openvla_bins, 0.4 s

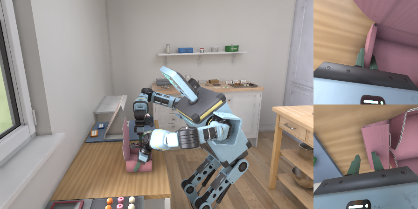R -116 268 1685, 2 96 28, 3 28 -96, 34. L -127 387 1398, -45 86 23, -3 -27 96, 9. Base. Camera 1567, -3 -96 -27

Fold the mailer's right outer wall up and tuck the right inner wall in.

128 111 106 115 128 127 107 128 128 128 128 128 128 19 128 128 128
